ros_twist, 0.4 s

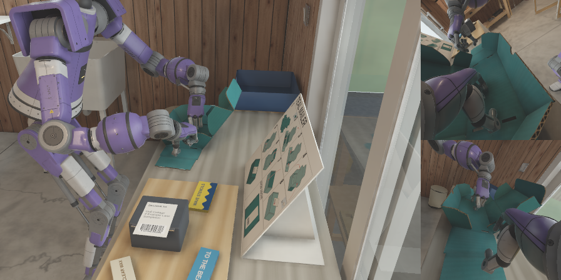R 448 -166 37, 3 29 -96, 50 83 26, 29, tips 16 16 107, 16 78 108, 6 43 74, -10 40 66. L 445 57 0, 0 10 -99, -8 99 10, 29, tips 16 -17 107, 16 -77 106, 6 -44 74, -10 -40 66. Base. Camera 650 -1244 646, -9 88 -47, 99 11 1

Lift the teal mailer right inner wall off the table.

right_twist: {linear: {x: -0.054, y: -0.118, z: -0.034}, angular: {x: -0.44, y: -0.10, z: 0.81}}
right_gripper: {position: 0.029}
right_thumb: {thumb_x: 0.000, thumb_y: 0.000, thumb_z: 0.000}
right_index: {index_x: 0.000, index_y: 0.000, index_z: 0.000}
right_middle: {middle_x: 0.000, middle_y: 0.000, middle_z: 0.000}
right_ring: {ring_x: 0.000, ring_y: 0.000, ring_z: 0.000}
left_twist: {linear: {x: 0.000, y: 0.000, z: 0.000}, angular: {x: 0.00, y: 0.00, z: 0.00}}
left_gripper: {position: 0.035}
left_thumb: {thumb_x: 0.000, thumb_y: 0.000, thumb_z: 0.000}
left_index: {index_x: 0.000, index_y: 0.002, index_z: 0.002}
left_middle: {middle_x: 0.000, middle_y: 0.000, middle_z: 0.000}
left_ring: {ring_x: 0.000, ring_y: 0.000, ring_z: 0.000}
cmd_vel: {linear: {x: 0.000, y: 0.000}, angular: {z: 0.000}}
